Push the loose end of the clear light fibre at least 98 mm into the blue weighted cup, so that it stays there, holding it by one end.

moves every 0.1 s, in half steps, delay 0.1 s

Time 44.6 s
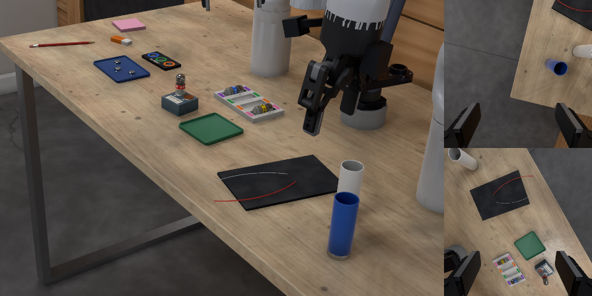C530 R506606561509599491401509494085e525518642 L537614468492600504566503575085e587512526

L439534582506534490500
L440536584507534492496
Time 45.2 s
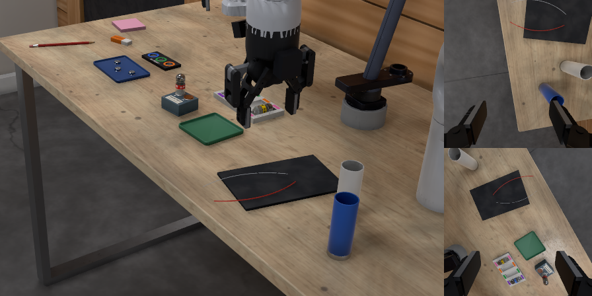C530 R506606561509599491401509494085e525518642 L518626495504599513589490544073e574516527

L451540565512536497500
L455540564514534496493
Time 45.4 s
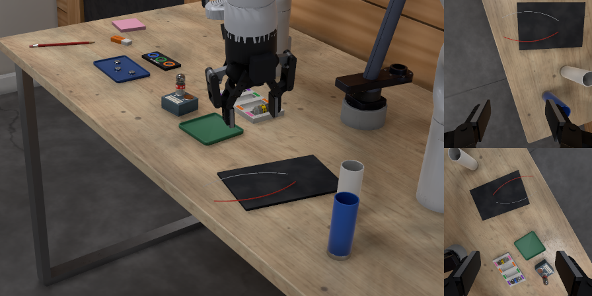C530 R507606561509599491401509494085e525518642 L513630502509598516594487531066e568518528

L459540559514534496500
L464542555514534496492
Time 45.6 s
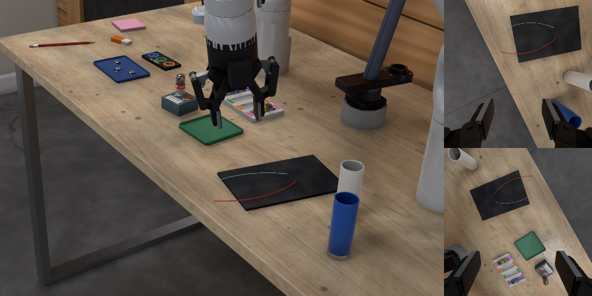C530 R506606561509599491401509494085e525518642 L508634509513597519597484517059e561521528

L465544552514534498500
L468542549515534499493
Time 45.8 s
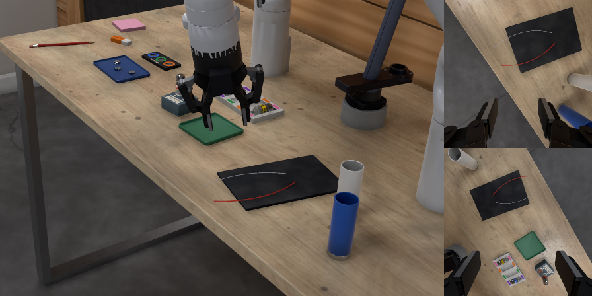C530 R506606561509599491401509494085e525518642 L504639515518596522598481503050e554525528

L472542544515534499500
L475544541517532499492e446540494
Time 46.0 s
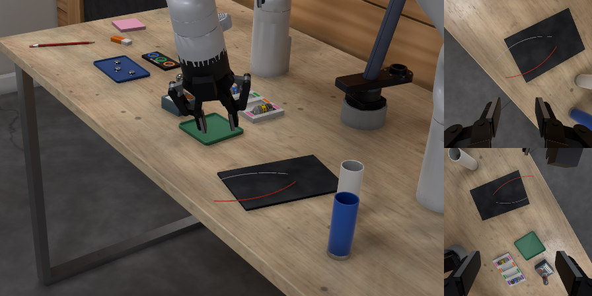C530 R507606561509599491401509494085e525518642 L501644521521595525598481489043e549528527

L478544537517532499500e447542492
L481544534518532500493e451544486
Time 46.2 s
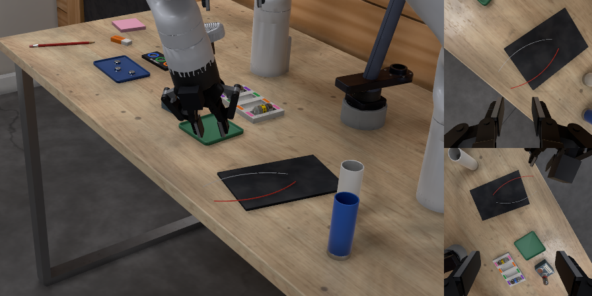C530 R506606561509599491401509494085e525518642 L498649525525593528595482475035e543533526

L483546530518532500500
L485546525518532500500
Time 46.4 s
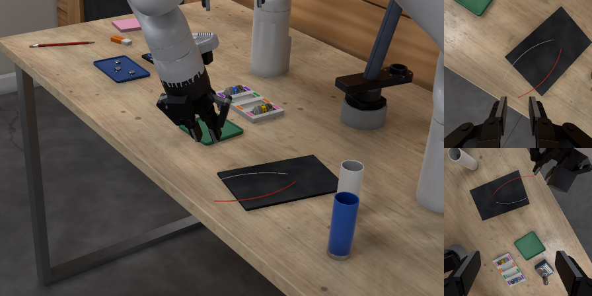C530 R507606561509599491401509494085e525518642 L496654529529591530591483462027e537538525

L490546525521532501500
L493546519521530501500
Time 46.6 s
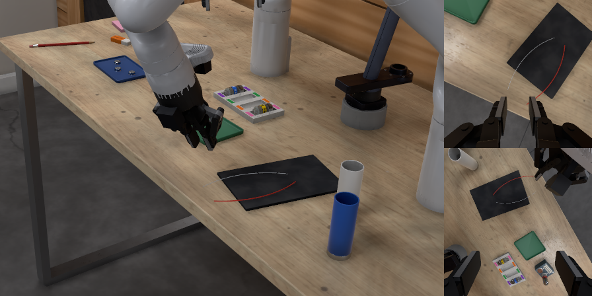C530 R507606561509599491401509494085e525518642 L495659532533588533585486450027e532543523

L496546515521530501500
L499544512521528503500
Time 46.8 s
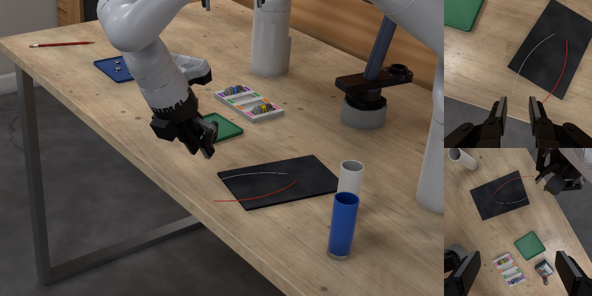C530 R506606561509599491401509494085e525518642 L494664534537586535579491439027e528548520

L501538506517522503500
L502526504512516501500
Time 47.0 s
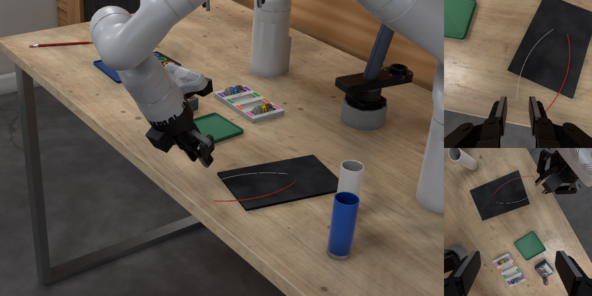C530 R507606561509599491401509494085e525518642 L494669535540583538572497431027e524554517

L500512504507508501500
hold
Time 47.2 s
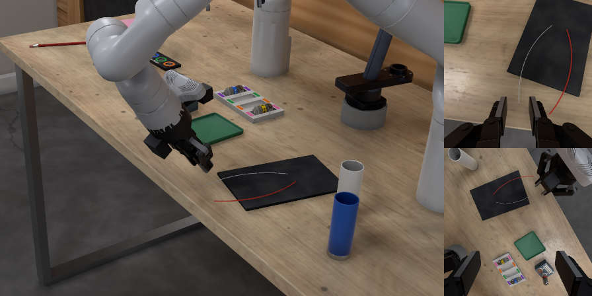C530 R506606561509599491401509494085e525518642 L494671535542582539568500427027e522557516

hold
L501502502
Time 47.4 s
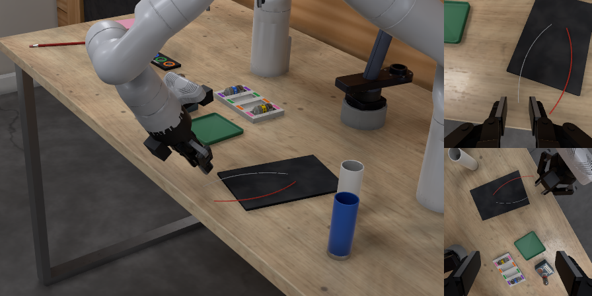C530 R507606561509599491401509494085e525518642 L494671535542582540568500427027e522558515

L507516506
L514532511
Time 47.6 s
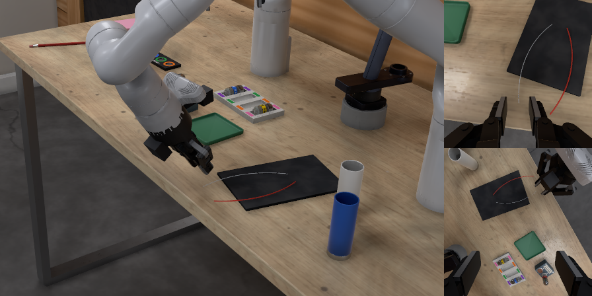C530 R507606561509599491401509494085e525518642 L494672535542582539568500427027e522558515

L517540516
L513538514498502501500e491510513
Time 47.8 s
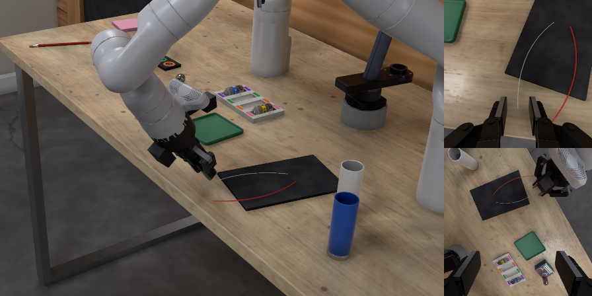C530 R506606561509599491401509494085e525518642 L496676537542582540568500427027e521559515

L509530509e491508513
L507518506
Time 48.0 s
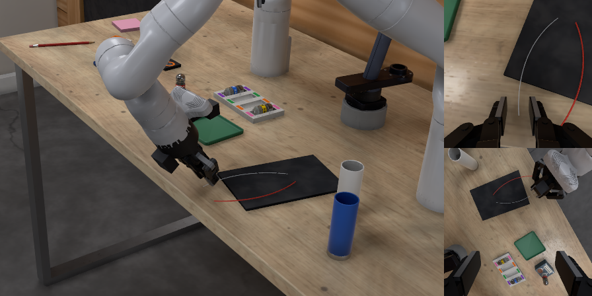C530 R506606561509599491401509494085e525518642 L498680538542582539568500426027e520560516

L503508501
L500502500
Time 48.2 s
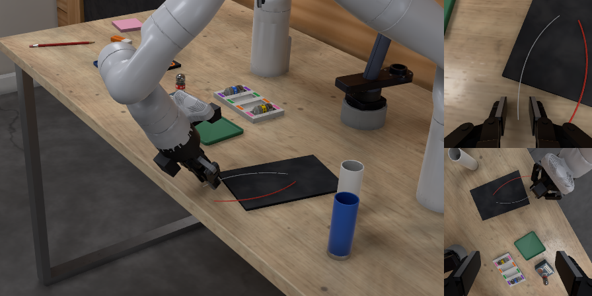C530 R507606561509599491401509494085e525518642 L498682539542582539568500426027e519561517

hold
L500498500500498500473
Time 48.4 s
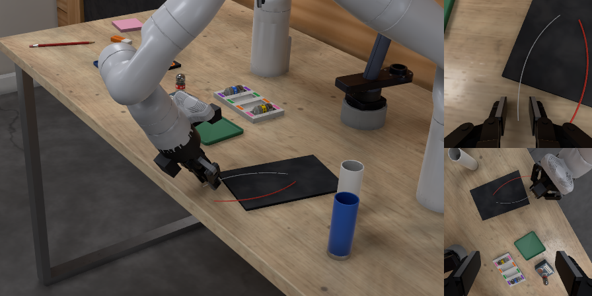C530 R506606561509599491401509494085e525518642 L498682539542582539568500426027e519561517

L500500500
L500500500500500500500
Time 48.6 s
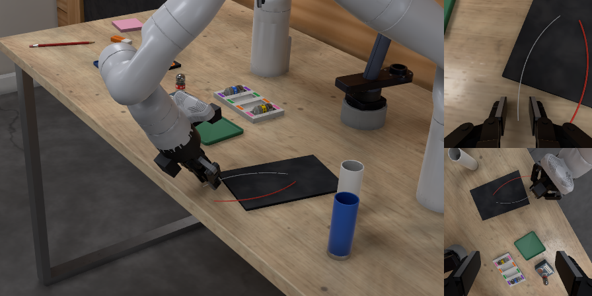C530 R507606561509599491401509494085e525518642 L498682539542582539568500427024e519561517

L500500500
L500496500
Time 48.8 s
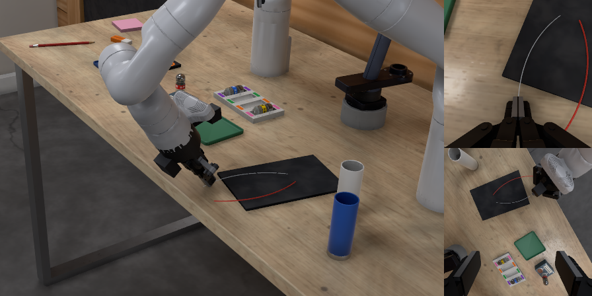C530 R506606561509599491401509494085e525518642 L498682539542582539568500427000e520561517

L500480500499502503500
L499458498497506508500
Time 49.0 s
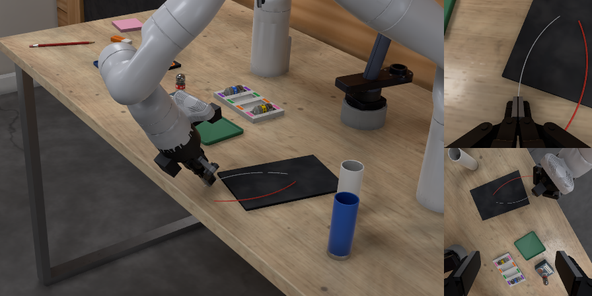C530 R507606561509599491401509494085e525518642 L498681539542582539568500427000e520561517

L503430492496510515500
L508410485494514520500
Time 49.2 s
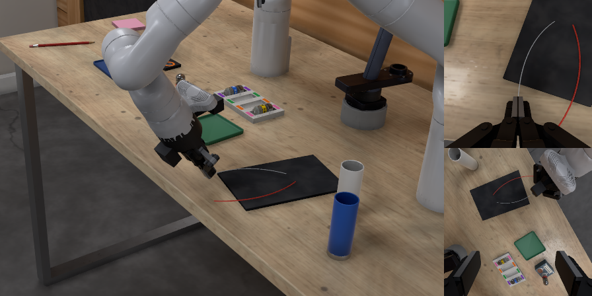C530 R507606561510599491401509494085e525518642 L498675538540584537566502425000e522557517

L510400475493516523500e579406518
L517404470493520523500e586412517
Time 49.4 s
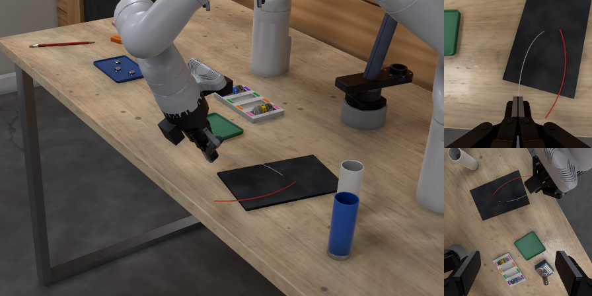C530 R506606561510599491401509494085e525518642 L499665536534588533561506421000e530547518

L522408463494520525500e593418509
L523414460493518523500e596428496
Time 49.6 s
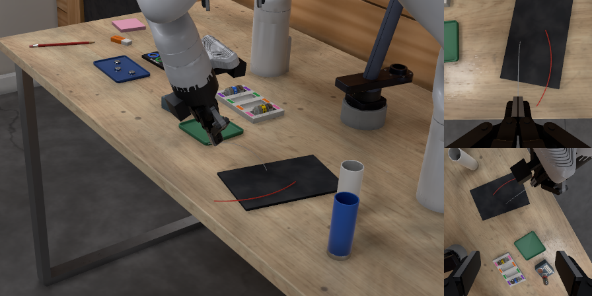C530 R506606561510599491401509494085e525518642 L501654532528592528554509416000e539537520

L521432466493514519500e582448485
L515456475497510512500
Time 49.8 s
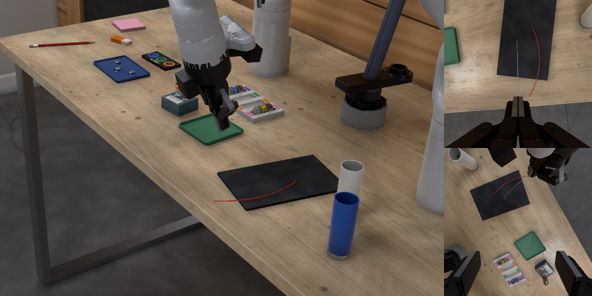C530 R506606561510599491401509494085e525518642 L504645528521595524548512413000e550528520

L507480486498504505500
L504494494
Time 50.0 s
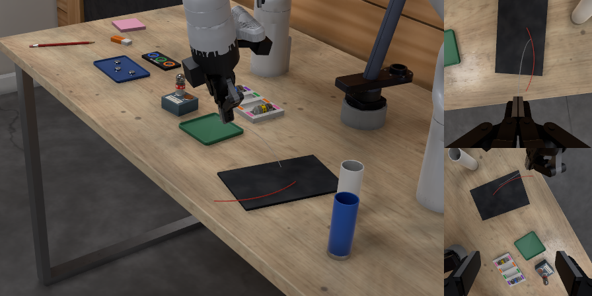C530 R506606561510599491401509494085e525518642 L505641526518596523544513411000e557524518

hold
L500500500
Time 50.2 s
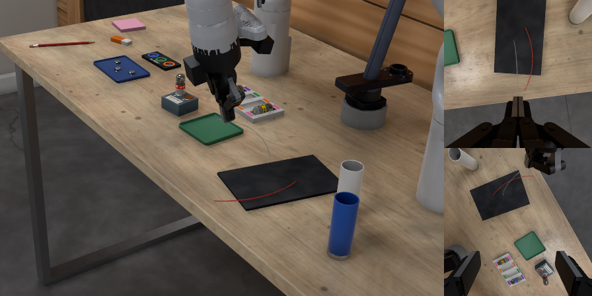C530 R507606561510599491401509494085e525518642 L505641525518596523544513411000e558524518

hold
hold
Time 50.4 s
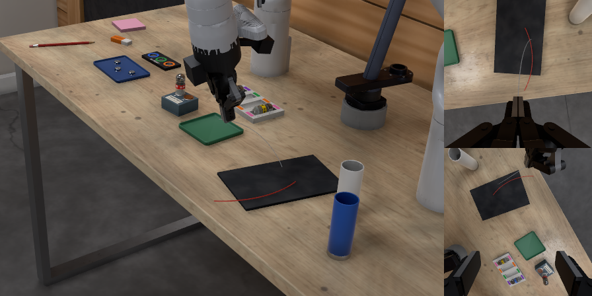C530 R507606561509599491401509494085e525518642 L505641525518596523545513411000e558524518

hold
hold
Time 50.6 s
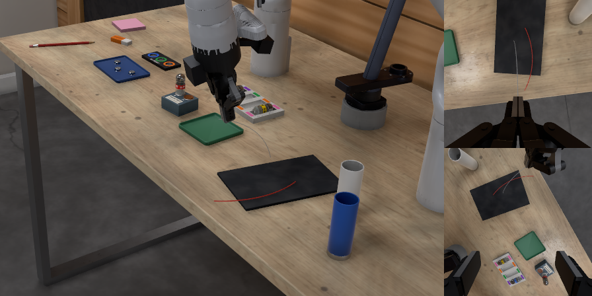C530 R506606561509599491401509494085e525518642 L505641525518596523545513411000e558524518

hold
hold
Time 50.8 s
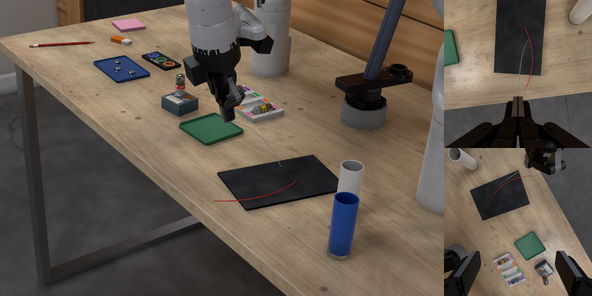C530 R506606561509599491401509494085e525518642 L505641525518596523545513411000e558524518

hold
hold
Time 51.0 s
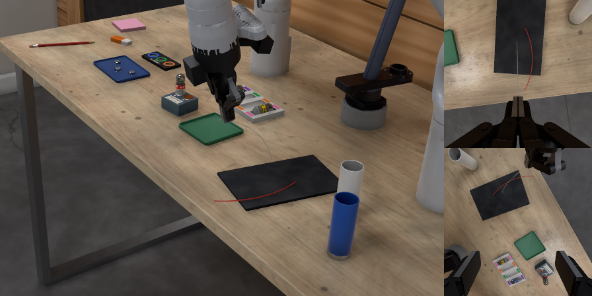C530 R507606561509599491401509494085e525518642 L505641525518596523545513411000e558524518

hold
hold
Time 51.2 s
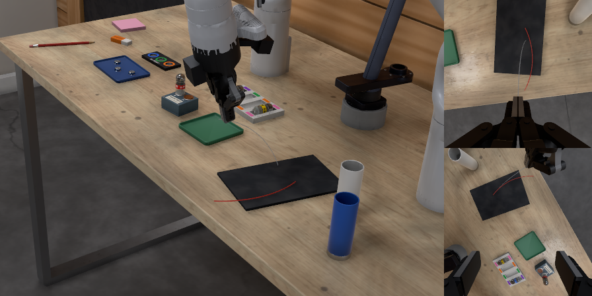C530 R506606561509599491401509494085e525518642 L505641525518596523545513411000e558524518

L502492499498496501500
L505484497495492503500
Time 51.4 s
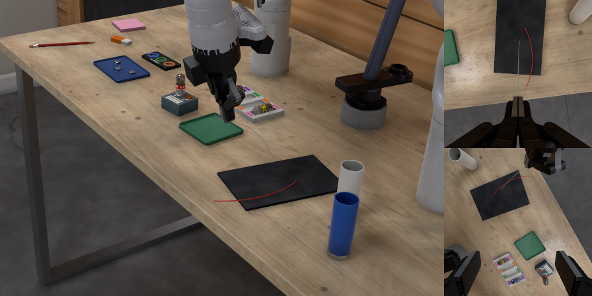C530 R507606561509599491401509494085e525518642 L505641525518596523545512412000e558524518

L508476494491488504500
L512472492487482506500
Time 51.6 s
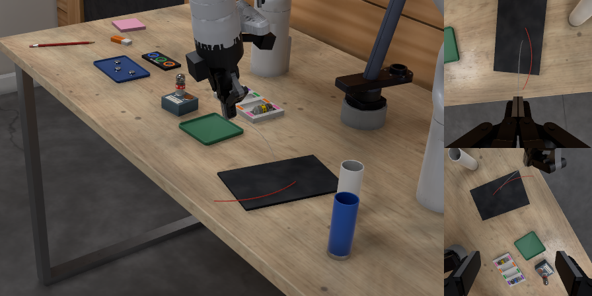C530 R507606561510599491401509494085e525518642 L506639525516597521548511413000e560523519

L515462489484476508500
L518458487482474509500
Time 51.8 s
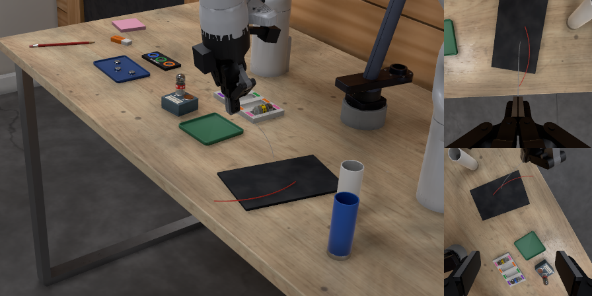C530 R506606561510599491401509494085e525518642 L507635524512598517555508417000e565520522

L525458483482472509500
L527460483482472509500
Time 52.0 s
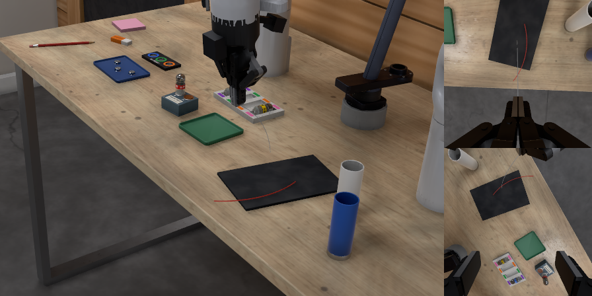C530 R506606561510599491401509494085e525518642 L510630522507599511563504423000e572517525

L529460482482472509500
L531464481482472509500
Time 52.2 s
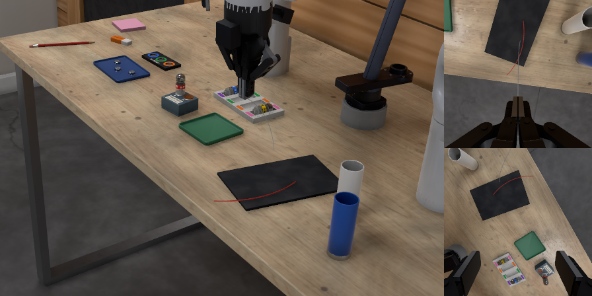C530 R506606561510599491401509494085e525518642 L513626520502600505571501430000e580514528

L534468479481472507500
L537470476481472507500
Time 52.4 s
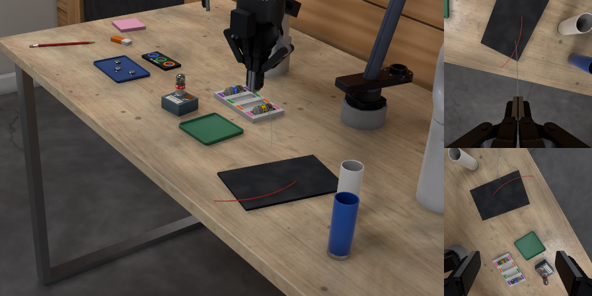C530 R507606561510599491401509494085e525518642 L516622518499600498579500438000e587512530

L538472477479472508500
L540474477479472508500
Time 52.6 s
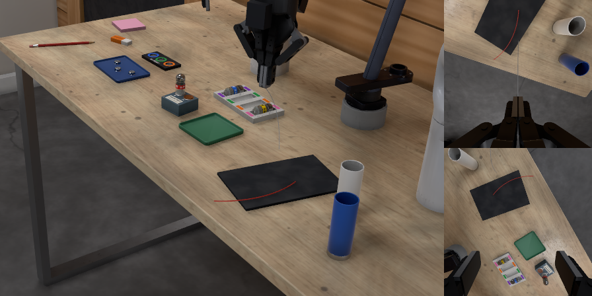C530 R507606561510599491401509494085e525518642 L521619515496599490585498447000e594511532

L540476477482472509500
L539478475482472509500
